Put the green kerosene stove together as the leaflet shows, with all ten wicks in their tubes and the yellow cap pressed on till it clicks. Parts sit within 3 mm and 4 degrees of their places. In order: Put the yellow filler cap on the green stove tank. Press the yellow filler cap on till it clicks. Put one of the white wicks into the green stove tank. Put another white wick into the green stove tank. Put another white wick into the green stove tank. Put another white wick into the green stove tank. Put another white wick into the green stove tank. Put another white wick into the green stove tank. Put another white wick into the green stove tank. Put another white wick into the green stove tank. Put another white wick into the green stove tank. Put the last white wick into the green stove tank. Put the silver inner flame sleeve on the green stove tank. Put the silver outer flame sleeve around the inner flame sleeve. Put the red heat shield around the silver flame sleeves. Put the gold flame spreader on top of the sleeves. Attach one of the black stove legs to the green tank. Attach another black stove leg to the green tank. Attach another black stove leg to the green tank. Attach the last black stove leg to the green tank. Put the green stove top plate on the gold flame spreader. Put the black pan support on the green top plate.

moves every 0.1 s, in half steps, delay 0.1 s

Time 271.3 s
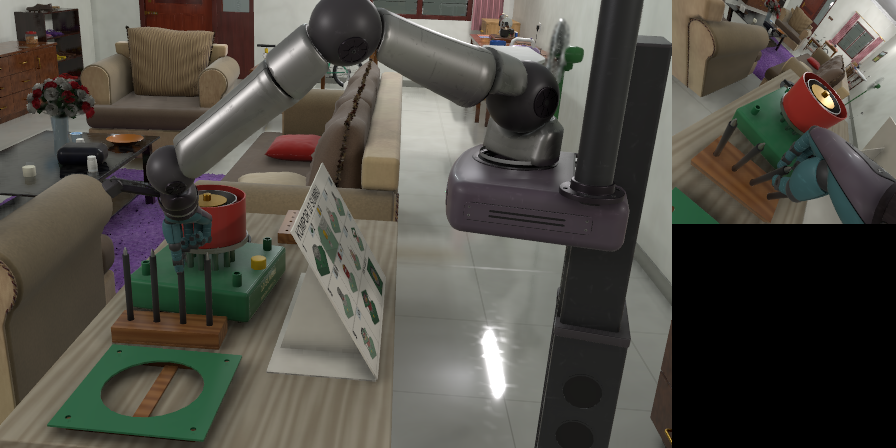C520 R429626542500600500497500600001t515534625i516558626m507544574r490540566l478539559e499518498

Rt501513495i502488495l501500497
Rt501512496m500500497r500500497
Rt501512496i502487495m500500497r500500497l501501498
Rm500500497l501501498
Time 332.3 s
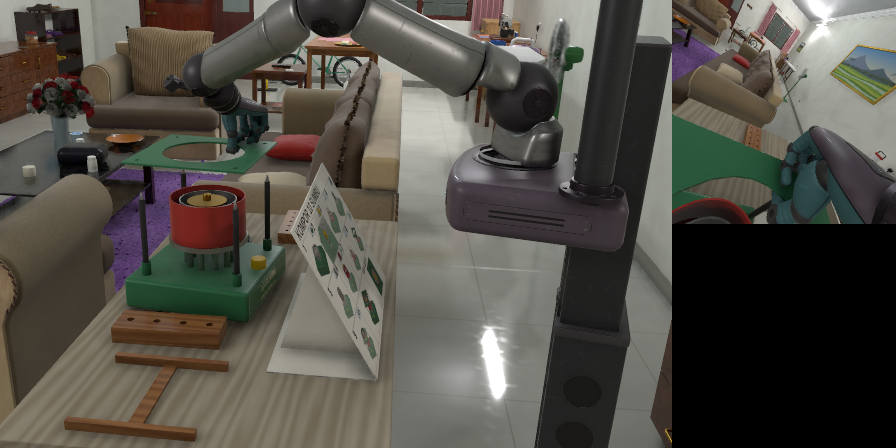C520 R450592615511597523542474587006t516516608i519530594m506544574r491531594l479539559e493513522

R506562506e484538512
R504550502e488530508
Re492518506
R504516502
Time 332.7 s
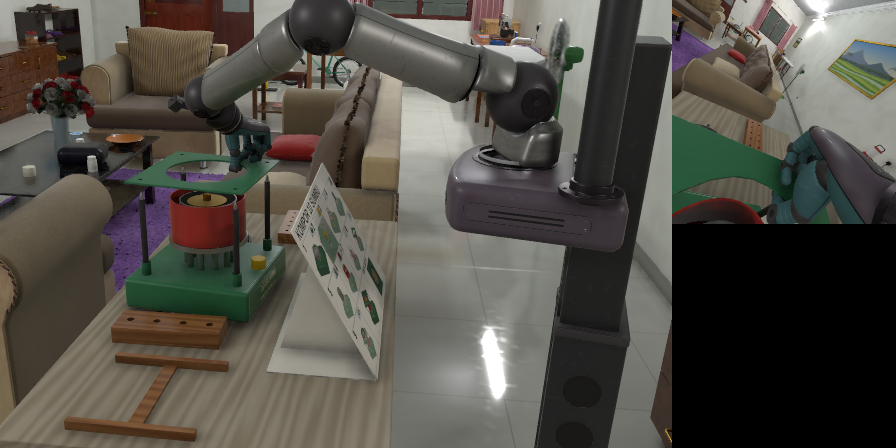C520 R451601616512597523544474586006t516516608i519529594m506544574r491531594l479539559e491518523

hold
R502500502498500504500
hold
hold
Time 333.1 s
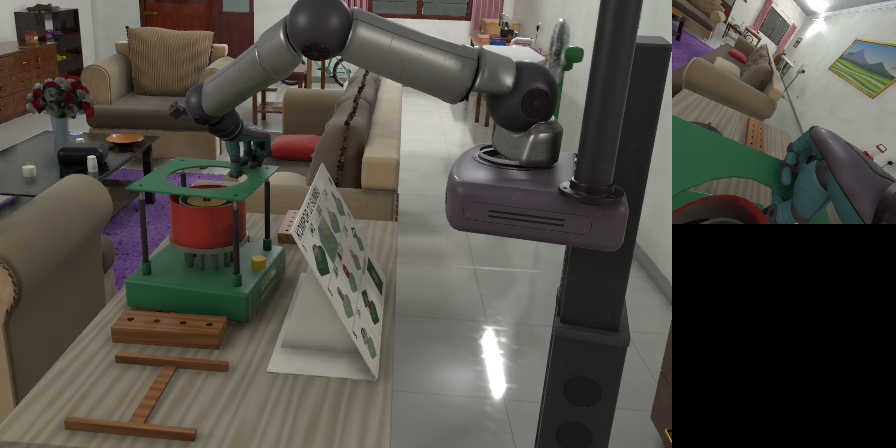C520 R451603616511597523544474586006t516516608i519529594m506544574r491531594l479539559e491519523

hold
R502504500
R502514500496500500500
R502520500
R502522502
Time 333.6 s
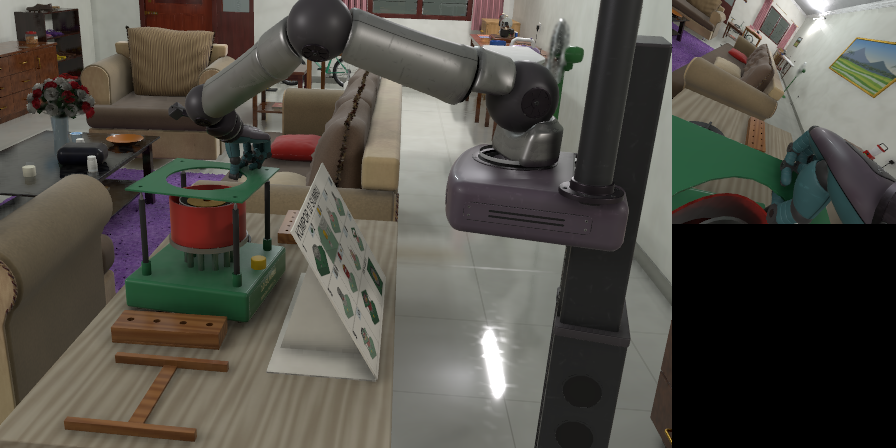C520 R451604616511597523544475586006t516516608i519529594m506544574r491531594l479539559e490520523

R504522502
R504518502
R502512500
R502506500
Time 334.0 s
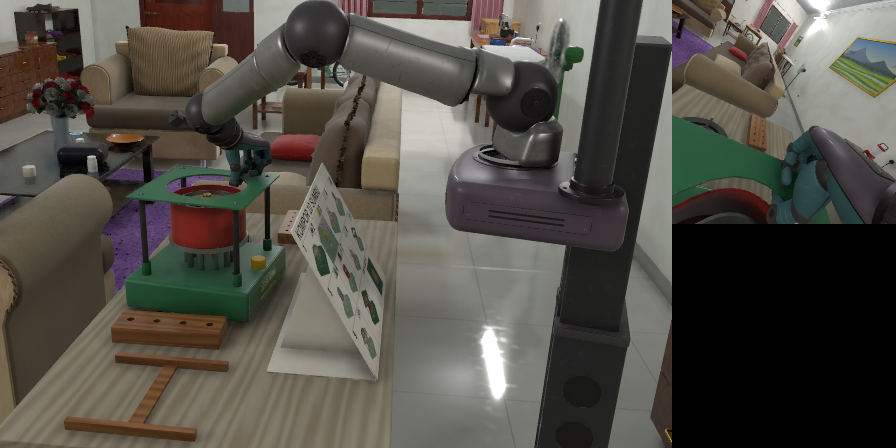C520 R451608616512597522544475586006t516516608i519529594m506544574r491531594l479539559e489522524

hold
hold
hold
Ri500501496r500498493
Ri500500495r501494489
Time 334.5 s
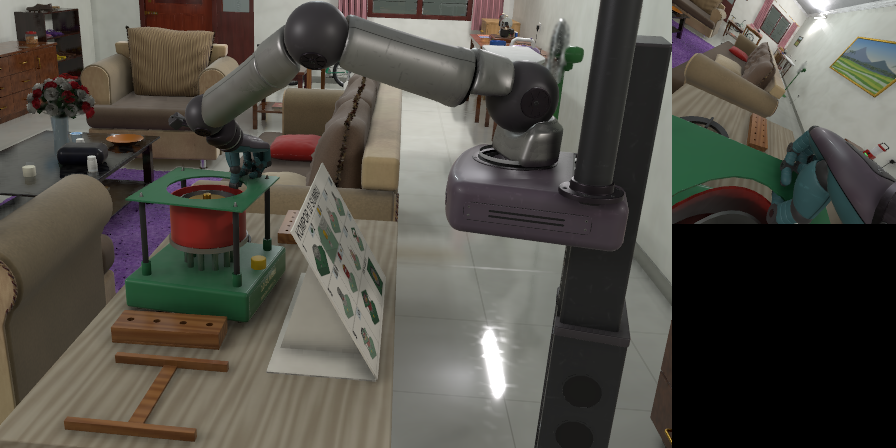C520 R451609616512597522544475586006t516516608i519529594m506544574r491531594l479539559e489523524

Rr501495491
Ri500500499r501497495
Rr500499498
Ri500501499
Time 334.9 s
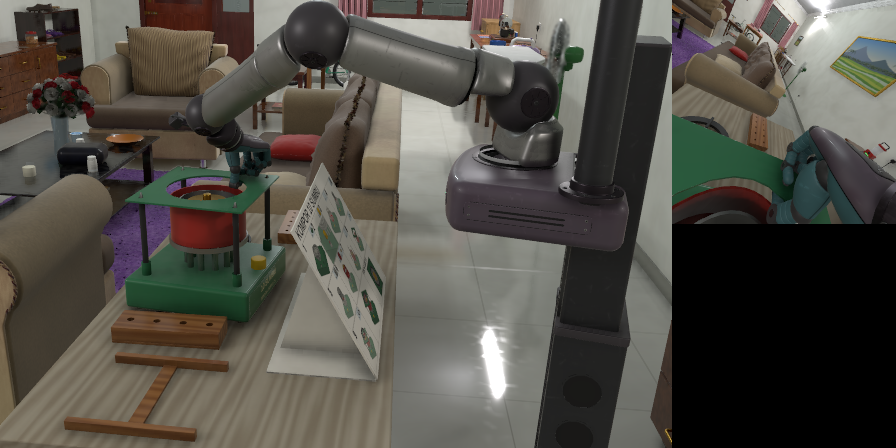C520 R451609616511597522544475586006t516516607i519530589m506544574r492526584l479539559e489522524

Ri500501498
R502498502500500500500
hold
Ri500500499
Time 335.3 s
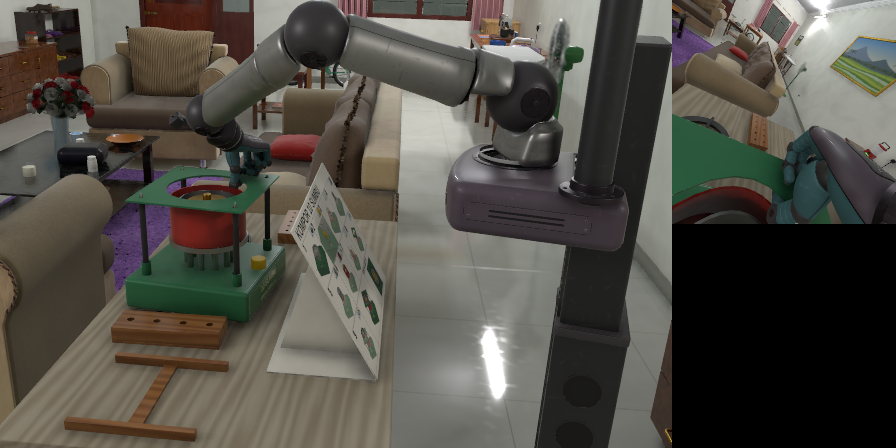C520 R451609616511597522544475586006t516516607i519531587m506544574r492525583l479539559e489522524

Ri500500498
Ri500501497
R504498502500500500500
hold
Ri500501495r500502496
Ri500500494r500501494
Ri500501494r500501494
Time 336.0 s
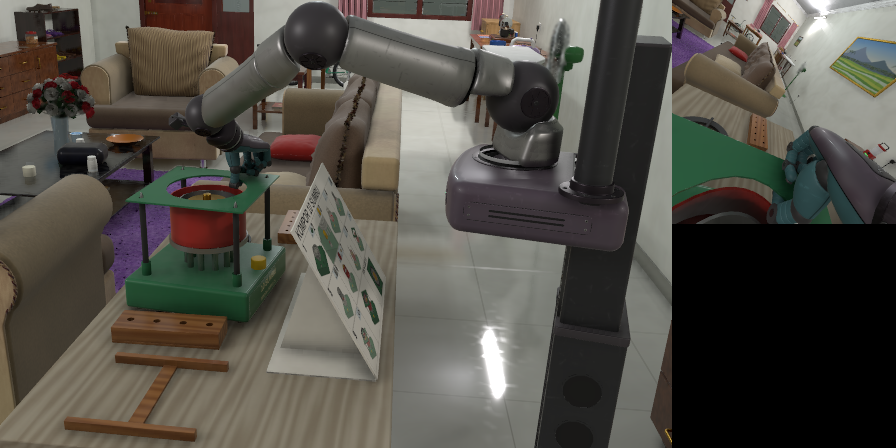C520 R451609616512597522544475586007t516516607i519532581m506544574r492526580l479539559e489523524

Ri500501495r500501494
R502498500i500502496r500502495
Ri500502496r500502495
Ri501502496r499502496
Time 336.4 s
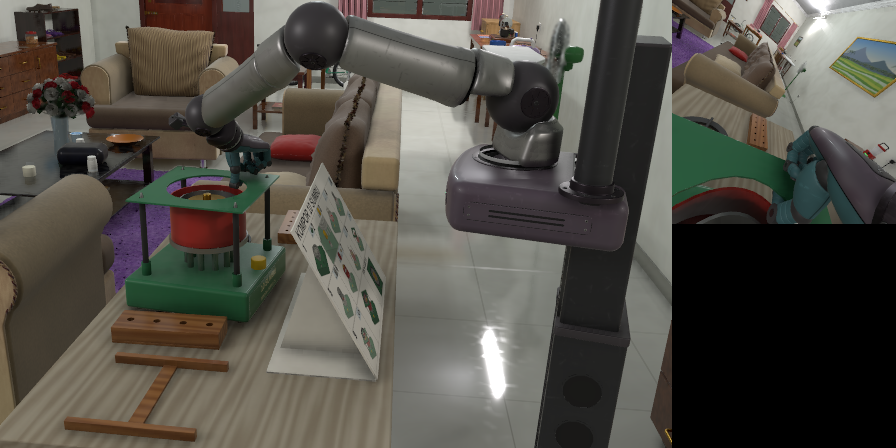C520 R451609616512597522544475586007t516516607i519534574m506544574r492528573l479539559e489523524

Ri501502496r499503496
Ri501503496r499503496
Rr500503496
Ri500501499r500503496
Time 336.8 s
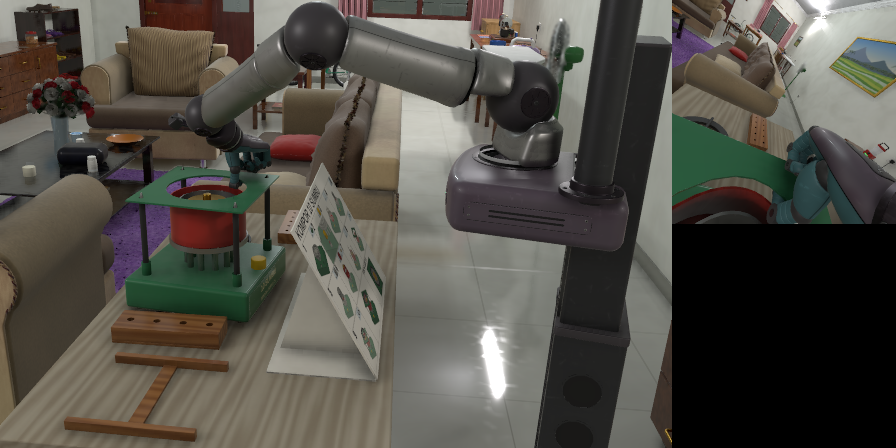C520 R451609616512597522544475586009t516516607i521537568m506544574r491532567l479539559e489523524

hold
hold
R502498500498500502500
R502498498
R498498492496500502500
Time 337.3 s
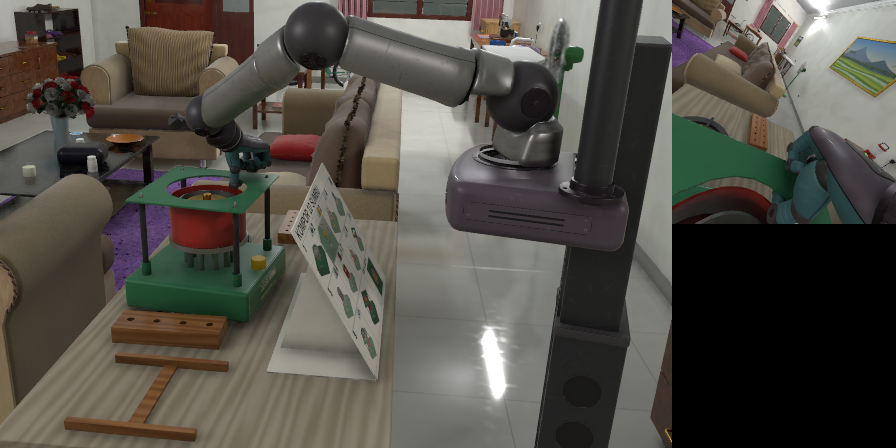C520 R451609616511597522544475586009t516516607i520537569m506544574r491534564l479539559e489523524

R496498486
R492498480
R490498478
R490494478
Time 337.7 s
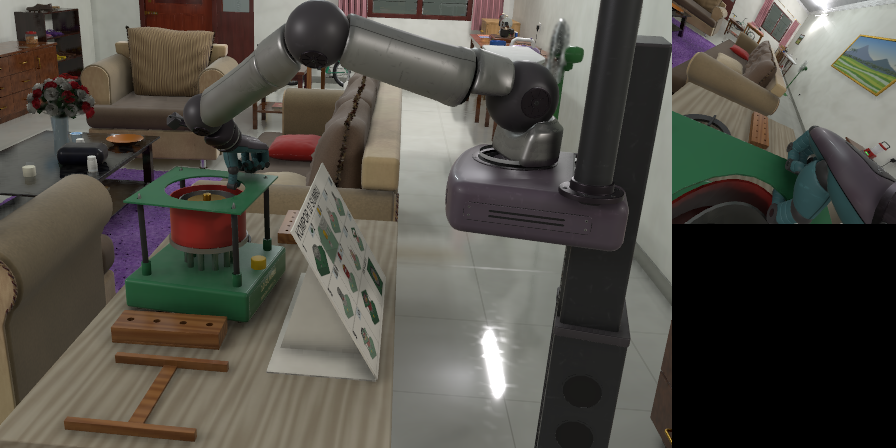C520 R449609613511597521544476587009t516516607i520537569m506544574r491534564l479539559e490522523

R492488480
R496468486
R498452494
R502444498
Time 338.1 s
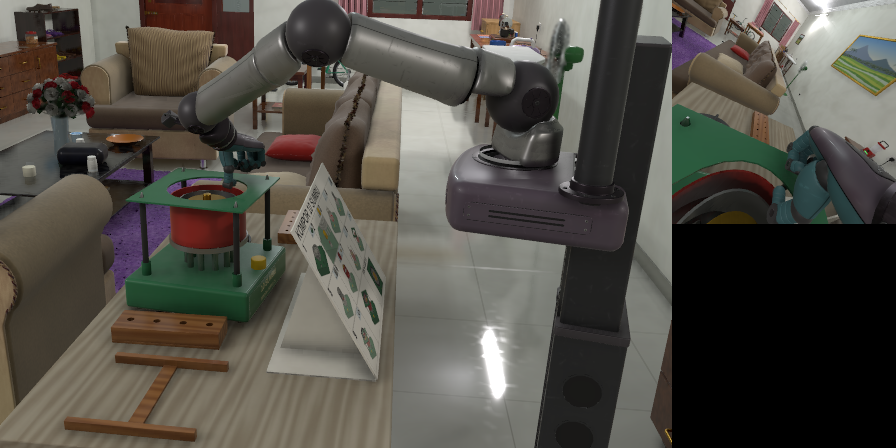C520 R448605611511597521544477587009t516516607i520537569m506544574r491534564l479539559e490520521

R504450500
R504466502
R502480502
hold
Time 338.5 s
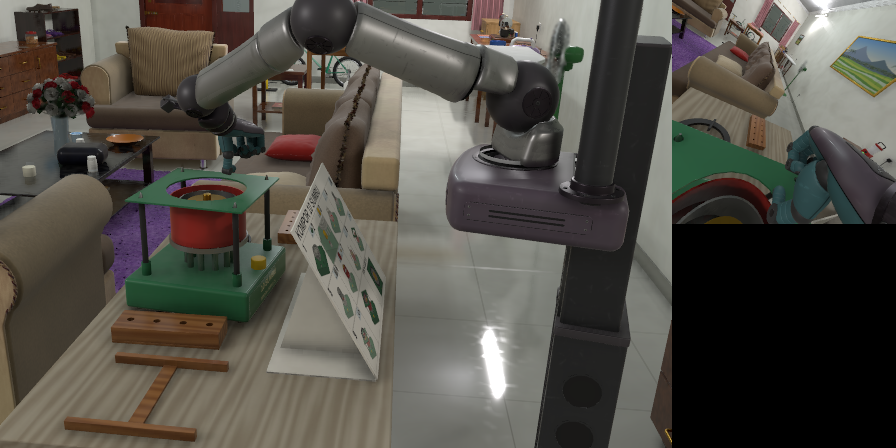C520 R448599611511597521544477587009t516516607i520537569m506544574r491534564l479539559e492516521

hold
hold
hold
hold
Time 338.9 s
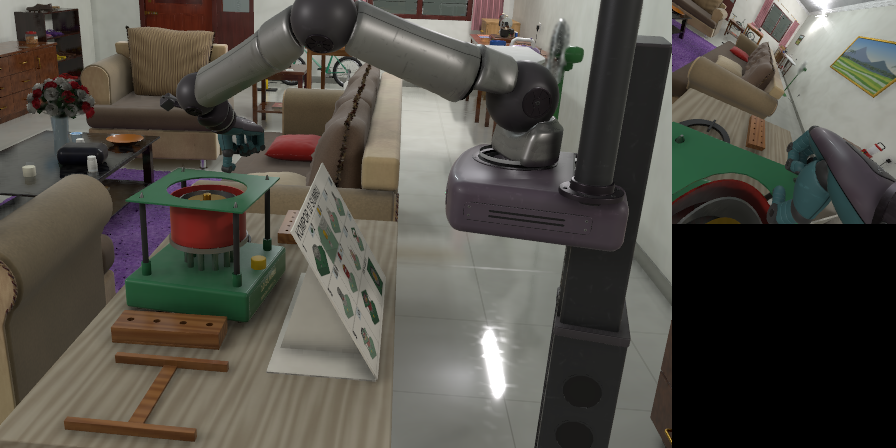C520 R448599611511597521544477587009t516516607i520537569m506544574r491534564l479539559e492516521

Rt500500501i500499504
Rt501496508i500500526r500501500
Rt503486515i499522551r500502500
Rt502477515i499559550
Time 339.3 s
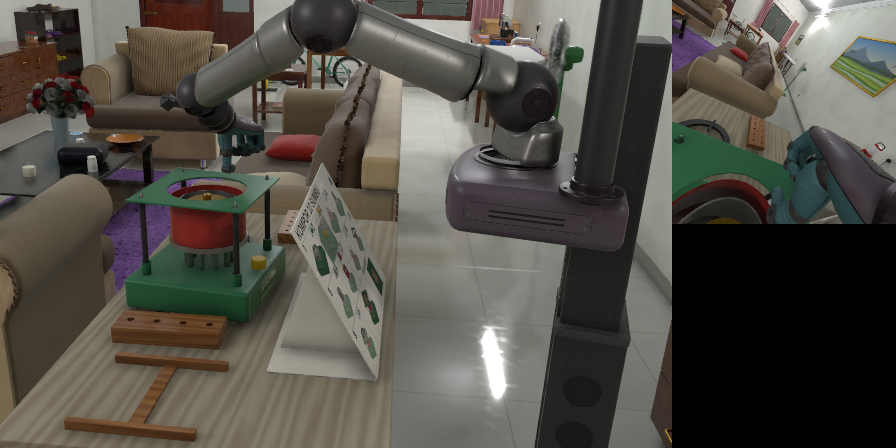C520 R448599611511597521544477587014t517512616i520538598m506544574r491535564l479539559e492516521

Rt499476507i496567526r500503503
Rt498486502i495545503r500503502
Rt497494499i496518496r499503501
Rr499503500
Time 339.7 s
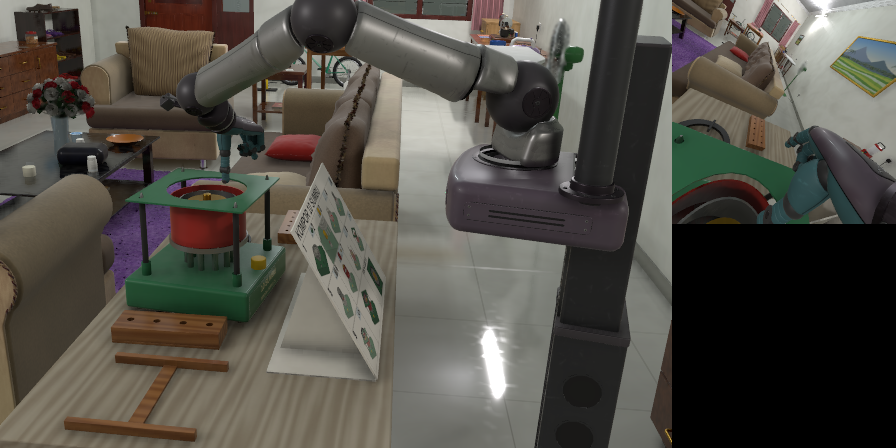C520 R448599611511597521544477587069t517489623i516603625m506544574r491538566l479539559e492516521

hold
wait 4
R504484504500498500500t500510501i500495501
R502470506500494500500t500516501i500488501
R502464514498486500500t500514501i500488501
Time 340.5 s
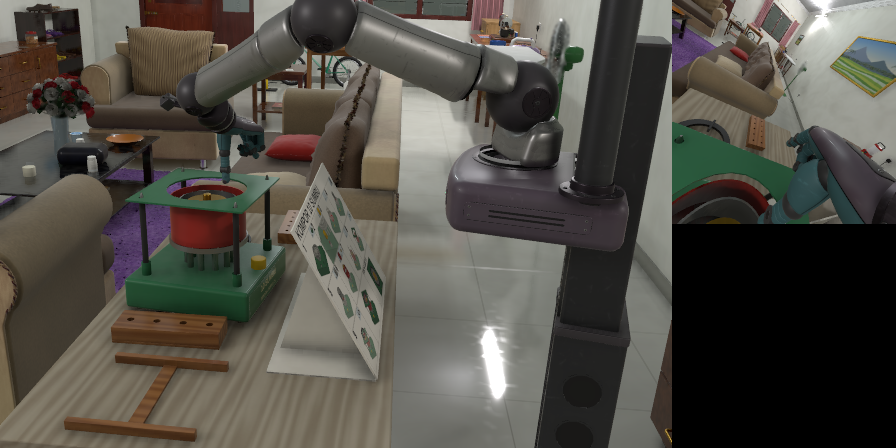C520 R448598611511597521544477587063t515494624i515600626m506544574r490540566l479539560e492515521

R500468520498476500500t500506500i500492499
R500482530496466498500t500507500i500498500
R498494538494458498500t501516500i501488501m500500498r500500498l500500498
R498504542494452496500t499500500i500499500m500500501r501500500l501500500
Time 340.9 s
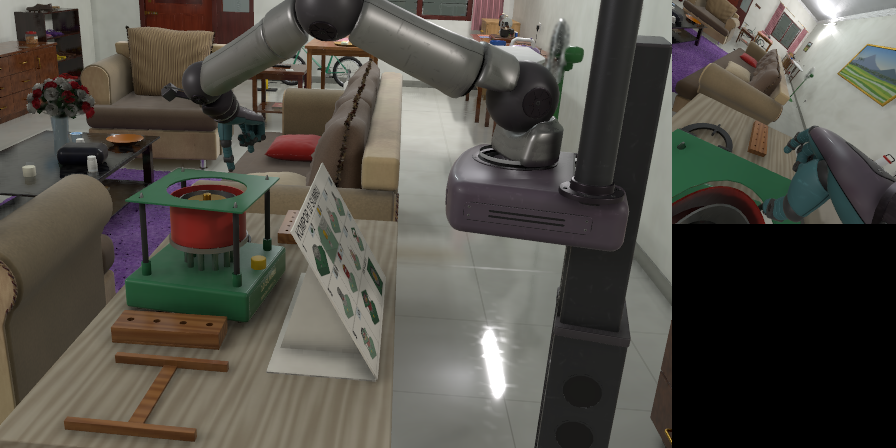C520 R447594614509597521532478592045t515506624i515590626m506544574r490540566l479539559e494510522

R496506546494450498500t500495500i500502499m500500501r500500501
R496508546494448498500r500500501l500500501
R496508546494448498500
R496508546494448498500t500499500
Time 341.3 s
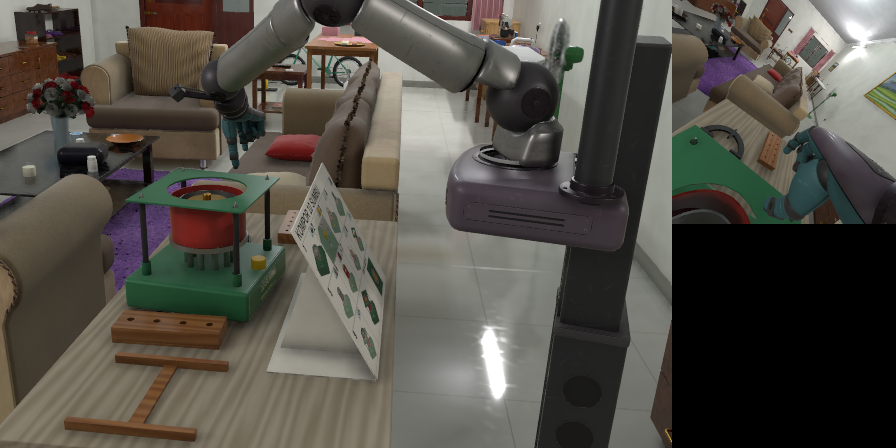C520 R446595621505598519506481598046t515505624i515589625m506544574r490540566l479539560e496505526

R496508546492448498500
R496508546492448498500
R498508548492448498500
R496508546494448498500
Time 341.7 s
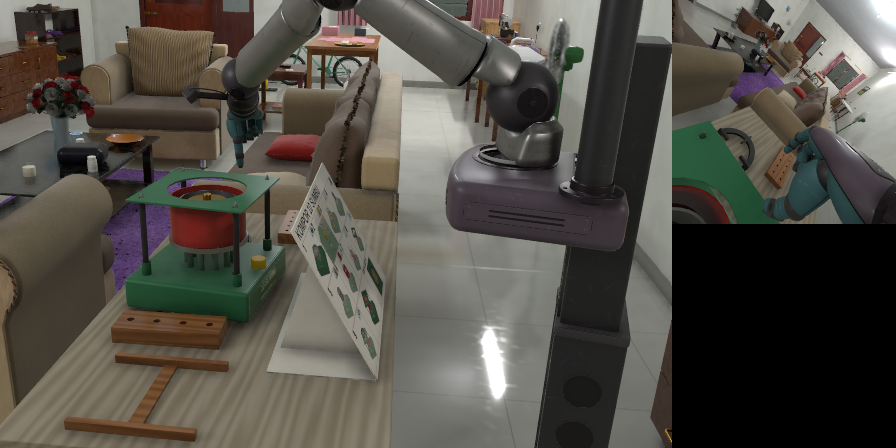C520 R445596627503599516482484597047t515504624i515589625m506544574r490540566l478539560e498501534

R496510548494450498500
R496508546494450498500
R496508546494448498500
R496508546494448498500
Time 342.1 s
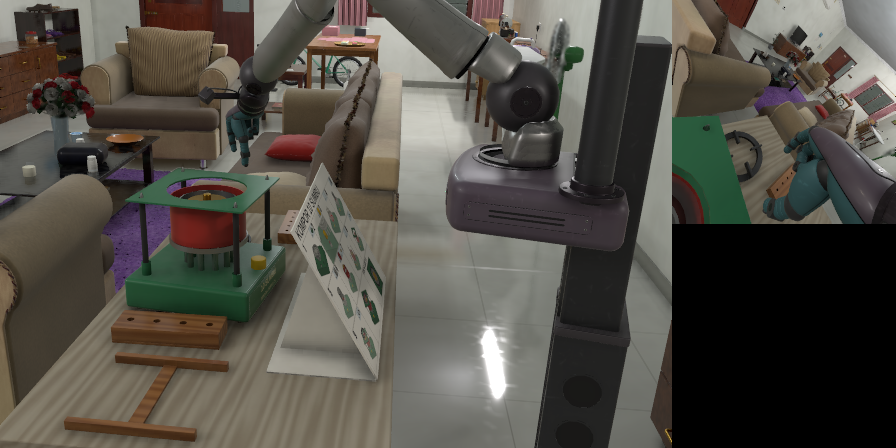C520 R443599634500599513453489588047t515504624i515589625m506544574r490540566l478539560e504495554

R496508546492448498500
R494506548492448498500
R494504548492448498500
R494504548494448498500
